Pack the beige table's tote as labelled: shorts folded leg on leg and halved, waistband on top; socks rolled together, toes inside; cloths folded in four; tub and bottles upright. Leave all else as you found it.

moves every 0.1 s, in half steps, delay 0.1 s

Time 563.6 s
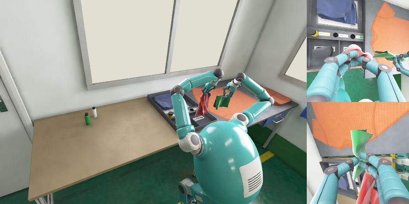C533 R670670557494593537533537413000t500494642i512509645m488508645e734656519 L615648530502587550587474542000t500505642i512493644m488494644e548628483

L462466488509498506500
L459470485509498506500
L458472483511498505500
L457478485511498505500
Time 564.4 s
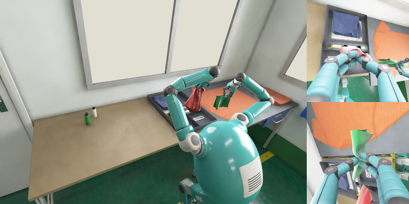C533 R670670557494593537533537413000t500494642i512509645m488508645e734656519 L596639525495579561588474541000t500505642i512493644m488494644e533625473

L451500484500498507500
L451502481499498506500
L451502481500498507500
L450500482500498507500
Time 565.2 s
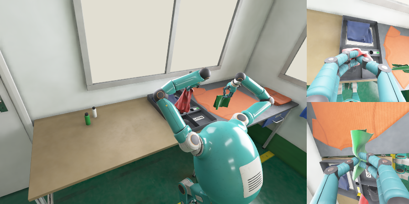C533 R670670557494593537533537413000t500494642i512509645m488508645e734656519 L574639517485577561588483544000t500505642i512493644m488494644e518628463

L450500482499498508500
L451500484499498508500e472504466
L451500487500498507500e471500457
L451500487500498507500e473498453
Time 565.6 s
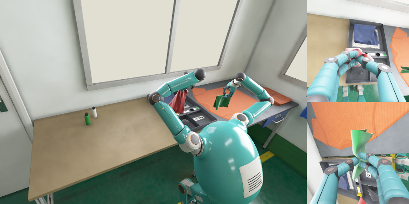C533 R670670557494593537533537413000t500494642i512509645m488508645e734656519 L563639514479576561589488545000t500505642i512493644m488494644e511630456

L450500489500496507500e475502459
L450500492500496507500
L448502496499498506500
L447502499498498504500
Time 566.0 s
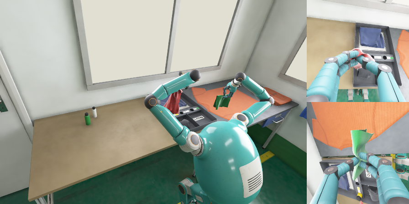C533 R670670557494593537533537413000t500494642i512509645m488508645e734656519 L552639512474575561588493547000t500505642i512493644m488494644e506631448

L448502506498498504500
L448506511497498502500
L451510514
L451510518497500502500
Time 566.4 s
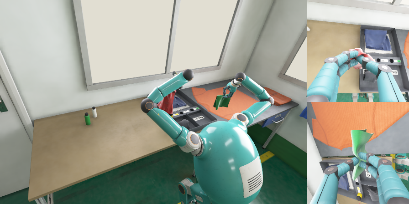C533 R670670557494593537533537413000t500494642i512509645m488508645e734656519 L540640513472576559588495548000t500505642i512493644m488494644e502636445

L454512521497500502500
L455514523
L454514526498498501500
L457514526496498501500
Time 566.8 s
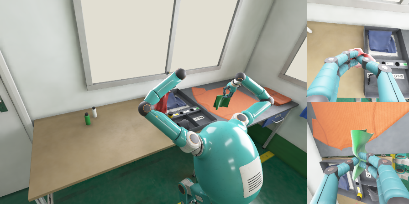C533 R670670557494593537533537413000t500494642i512509645m488508645e734656519 L530643518471577558588497548000t500505642i512493644m488494644e499640444

L458516528
L460516530498500501500
L461516531
L462516533498500501500e498506504
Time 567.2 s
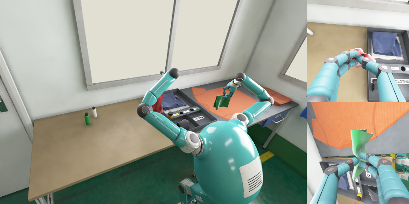C533 R670670557494593537533537413000t500494642i512509645m488508645e734656519 L520646525471578555587498549000t500505642i512493644m488494644e498643445

L462516533498498501500
L466514532498498501500
L474514526
L485508516
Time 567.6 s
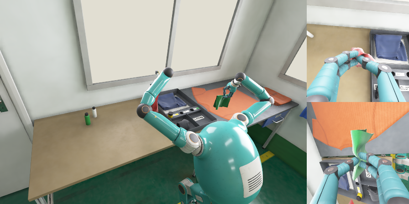C533 R670670557494593537533537413000t500494642i512509645m488508645e734656519 L513650532470579554587500549000t500505642i512493644m488494644e498644447

L492502506500500500500
L498500501
hold
hold
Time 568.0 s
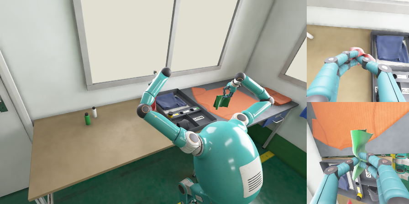C533 R670670557494593537533537413000t500494642i512509645m488508645e734656519 L511650534470579554587499549000t500505642i512493644m488494644e498644447

hold
hold
hold
hold
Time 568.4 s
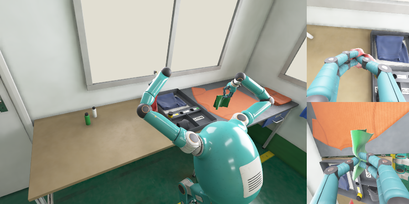C533 R670670557494593537533537413000t500494642i512509645m488508645e734656519 L511650534470579554587500549000t500505642i512493644m488494644e498644447

hold
hold
hold
hold
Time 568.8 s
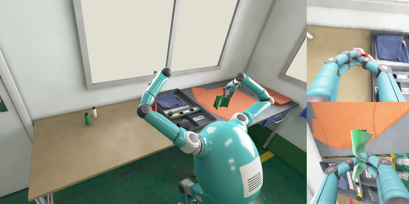C533 R670670557494593537533537413000t500494642i512509645m488508645e734656519 L511650534470579554587500549000t500505642i512493644m488494644e498644447

hold
hold
hold
hold
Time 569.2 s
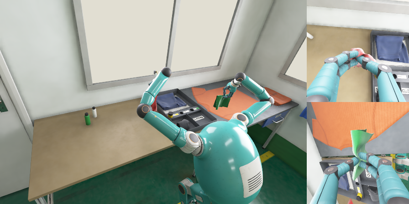C533 R670670557494593537533537413000t500494642i512509645m488508645e734656519 L511650533470579554587500549000t500505642i512493644m488494644e498644447

hold
hold
hold
hold
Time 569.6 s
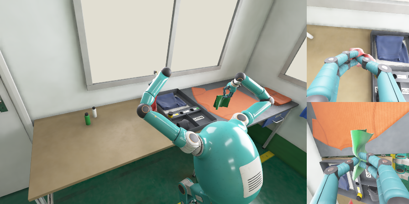C533 R670670557494593537533537413000t500494642i512509645m488508645e734656519 L511650533470579554587500549000t500505642i512493644m488494644e498644447

hold
hold
hold
hold
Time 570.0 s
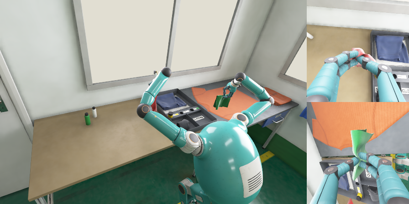C533 R670670557494593537533537413000t500494642i512509645m488508645e734656519 L511650533470579554587500549000t500505642i512493644m488494644e498644447

hold
hold
hold
hold
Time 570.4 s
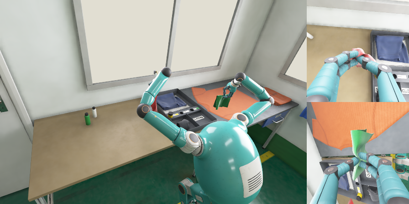C533 R670670557494593537533537413000t500494642i512509645m488508645e734656519 L511650534470579554587500549000t500505642i512493644m488494644e498644447

hold
hold
hold
hold
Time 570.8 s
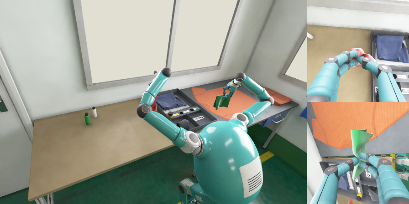C533 R670670557494593537533537413000t500494642i512509645m488508645e734656519 L511650534470579554587500549000t500505642i512493644m488494644e498644447

hold
hold
hold
hold
hold
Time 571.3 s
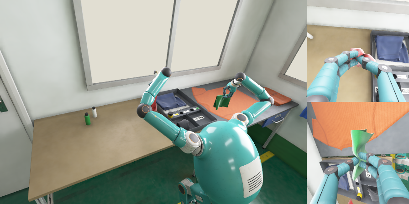C533 R670670557494593537533537413000t500494642i512509645m488508645e734656519 L511650534470579554587500549000t500505642i512493644m488494644e498644447

hold
hold
hold
hold
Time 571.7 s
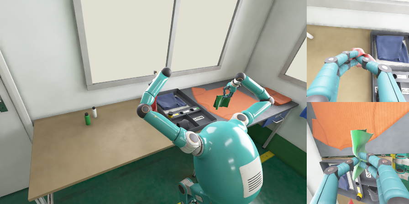C533 R670670557494593537533537413000t500494642i512509645m488508645e734656519 L511650534470579554587500549000t500505642i512493644m488494644e498644447

hold
hold
hold
hold
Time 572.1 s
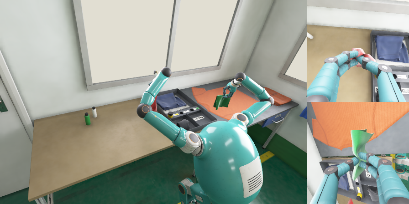C533 R670670557494593537533537413000t500494642i512509645m488508645e734656519 L511650534470579554587500549000t500505642i512493644m488494644e498644447

hold
hold
hold
hold
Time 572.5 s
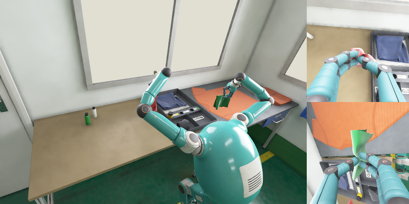C533 R670670557494593537533537413000t500494642i512509645m488508645e734656519 L511650534470579554587500549000t500505642i512493644m488494644e498644447

R496500491497500500500
R490500483
R483500473494498499500
R478500464492496499500
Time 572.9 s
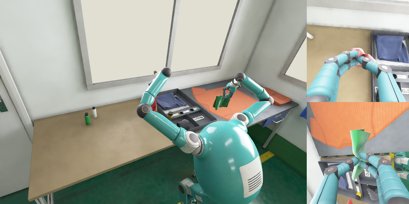C533 R668670553494594535533535412000t500494642i512509645m488508645e733655520 L511650533470579554587500549000t500505642i512493644m488494644e498644447

R479500461490496497500
R477502462492496496500
R477502462493496498500
R477502462492496499500
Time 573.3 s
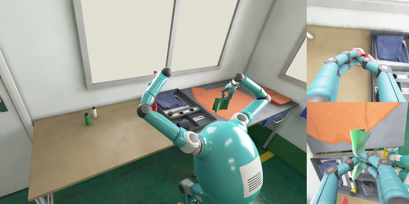C533 R663670545495596529537529412000t500494642i512509645m488508645e729653525 L511650534470579554587500549000t500505642i512493644m488494644e498644447

R476504461490498497500
R477504462490498497500
R477504462492496499500
R477504462492496499500
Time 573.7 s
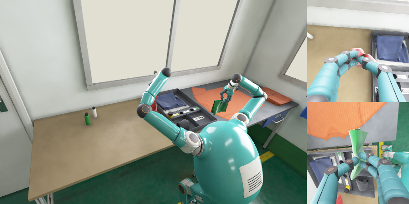C533 R657671536496597523539523411000t500494642i512509645m488508645e724652531 L511650534470579554587500549000t500505642i512493644m488494644e498644447

R476504463490496497500
R476504463490496497500
R476504463492496499500
R477504462492496499500
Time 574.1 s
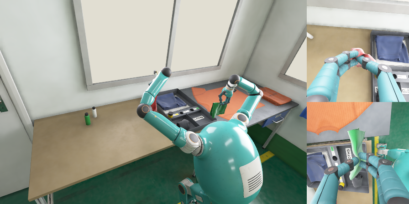C533 R651672527497599516543515411000t500494642i512509645m488508645e717649536 L511650534470579554587500549000t500505642i512493644m488494644e498644447

R477504462492498499500e471484514
R476504463494498499500
R476504463494496499500
R476504463493496500500
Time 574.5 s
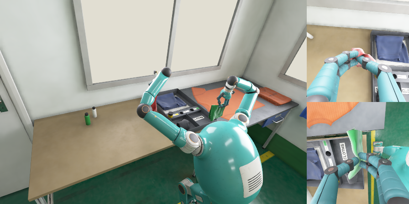C533 R646673518498599511545511411000t500495642i512509645m488508645e710646540 L511650533470579554587500549000t500505642i512493644m488494644e498644447

R476506463493498500500
R478510464493498500500
R480518470490496500500
R486528478489496498500
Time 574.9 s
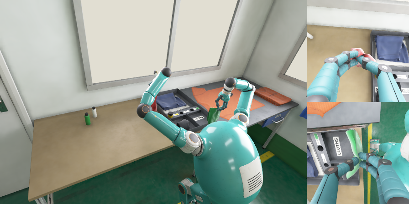C533 R641676511497600506546507412000t500495642i512509645m488508645e703644543 L511650533470579554587500549000t500505642i512493644m488494644e498644447

R492536486490498497500
R496540495493500498500m500486493
R499532498496500498500
R500520500
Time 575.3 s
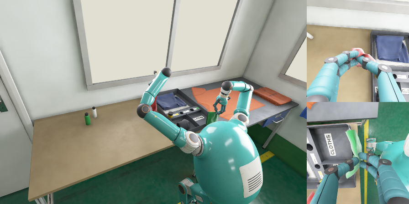C533 R640684509500600501547501412000t500495642i512509645m488508645e702647544 L511650534470579554587500549000t500505642i512493644m488494644e498644447

R500510500497500500500
hold
R500500500500500500500
hold
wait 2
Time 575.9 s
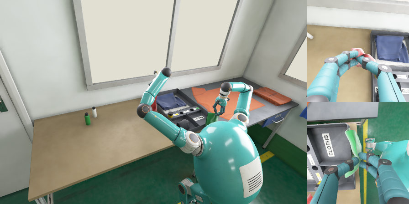C533 R640685509500600500547500412000t500495642i512509645m488508645e703647544 L511650533470579554587500549000t500505642i512493644m488494644e498644447

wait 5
R500504503
R496512505
R494518509
R492520513e504504499
R490520517499500498500
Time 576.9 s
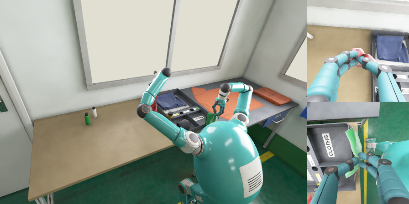C533 R639688511500600500547500412000t500495642i512509645m488508645e703649545 L511650533470579554587500549000t500505642i512493644m488494644e498644447

R490516520496500498500
R487514522495500496500
R487512522495500496500
R486510525496500498500
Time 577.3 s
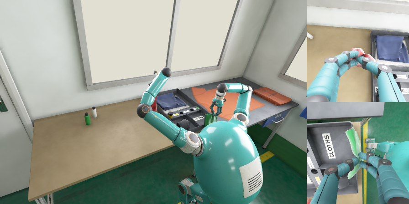C533 R637691516502600497547496412000t500495642i512509645m488508645e702651547 L511650534470579554587500549000t500505642i512493644m488494644e498644447

R488508524496500498500
R487508522496500498500
R487510522495500496500
R485512523495500496500
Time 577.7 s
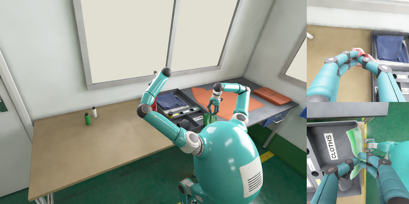C533 R634693521504600493547492412000t500495642i512509645m488508645e699653548 L511650533470579554587500549000t500505642i512493644m488494644e498644447

R485512523493500498500
R487512522493500498500
R488512521495500496500
R487512522495500496500
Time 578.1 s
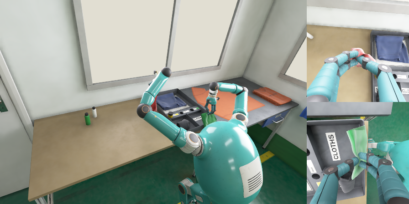C533 R631696526507599488547486413000t500495642i512509645m488508645e697656550 L511650534470579554587500549000t500505642i512493644m488494644e498644447

R487514522493500498500
R487514522492500496500
R487514522494500495500e483506507
R487514522495500496500e489504505
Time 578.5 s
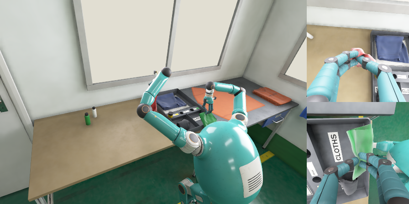C533 R628699531511598482546479414000t500495642i512509645m488508645e694659552 L511650534470579554587500549000t500505642i512493644m488494644e498644447

R488512521495500496500
R492510516496500498500
R494506509497500500500
R498502504
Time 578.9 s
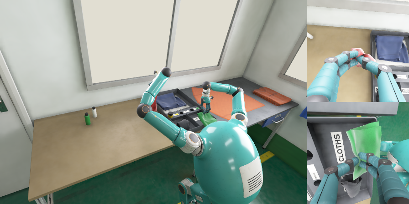C533 R626701535512597478546475415000t500495642i512509645m488508645e692660553 L511650534470579554587500549000t500505642i512493644m488494644e498644447

hold
R500500500
hold
hold
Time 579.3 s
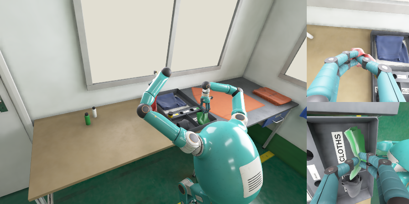C533 R626702535512597478546475415000t500495642i512509645m488508645e691660553 L511650534470579554587500549000t500505642i512493644m488494644e498644447

hold
hold
R500500500499500498500
R498500501
R496504505
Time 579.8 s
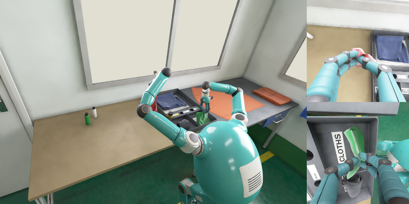C533 R626702535513597478546474415000t500495642i512509645m488508645e691660554 L511650533470579554587500549000t500505642i512493644m488494644e498644447

R493508510497500500500
R489510515496498498500
R487512519496498498500
R485514521496500498500
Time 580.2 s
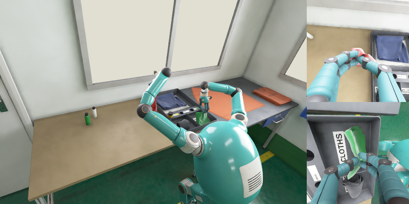C533 R624703538514596476546472416000t500495642i512509645m488508645e688662555 L511650533470579554587500549000t500505642i512493644m488494644e498644447

R488516521495500496500
R489518518495500496500
R487518519496500498500
R487518519496500498500
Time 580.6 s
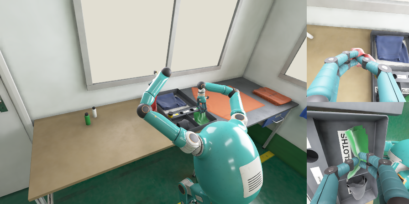C533 R621707542516595472545467417000t500495642i512509645m488508645e685665556 L511650534470579554587500549000t500505642i512493644m488494644e498644447

R487520517
R489522515497500500500
R489520515496500498500
R490522517
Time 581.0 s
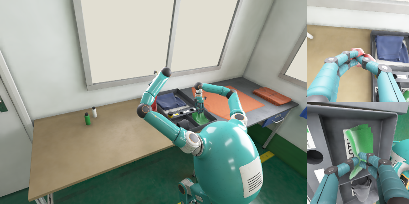C533 R619712546517593469545464418000t500495642i512509645m488508645e681668557 L511650533470579554587500549000t500505642i512493644m488494644e498644447

R491524514499500498500e491508504
R493524510499500498500e490504503
R493522510499500498500
R495524511
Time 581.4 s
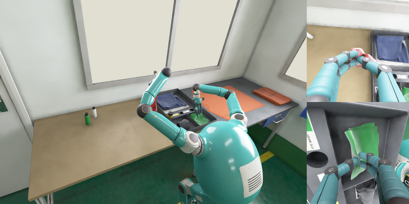C533 R617717549519593468544462419000t500495642i512509645m488508645e679670558 L511650533470579554587500549000t500505642i512493644m488494644e498645447

R494524509
R496518505
R500512503
hold
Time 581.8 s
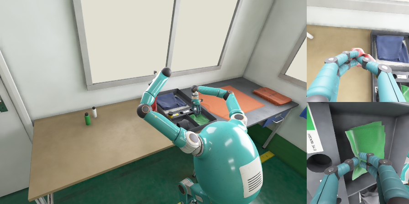C533 R616721550519593467544462419000t500495642i512509645m488508645e678672558 L511650533470579554587500549000t500505642i512493644m488494644e498645447

hold
R498500501501500502500
Rt500514492i500486494m500488494
R500500500502500503500t500509495i500490496m500492496
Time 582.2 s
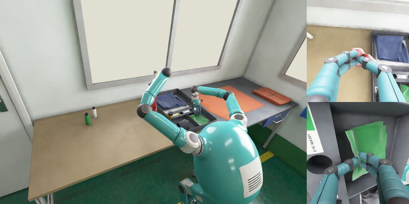C533 R616722551519593468544463419000t500495642i512509645m488508645e679672558 L511650534470579554587500549000t500505642i512493644m488494644e498645447

R500500500t500499501i500499500m500500499
R498498501502502503500t500491503i500504501m500505501
R498498501504502502500t500488503i500507501m500508502
R500498503505500504500t500488503i500509501m500509502
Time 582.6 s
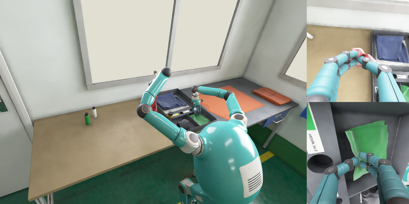C533 R616721551516594469545465417002t500490644i512510646m488510645e680671558 L511650534470579554587500549000t500505642i512493644m488494644e498645447

R498498504506500505500i500506500m500505501
R498500504508500504500t500490501i500505500m500504500
R499500506508500504500t500489501m500503500
R498498507508500504500t500487501i500504500m500504500
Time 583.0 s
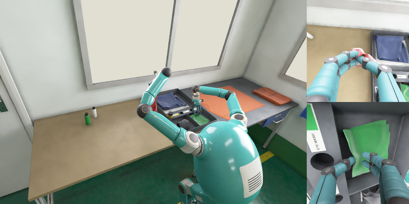C533 R616721551513596475546472416018t500483645i512518646m488518647e682671558 L511650533470579554587500549000t500505642i512493644m488494644e498645447

R496500505508502504500t500487501m500504500
R496498505508502504500t500487501i500503500
R499494506508500504500t500486502i500503500m500503500
R499492506508500504500
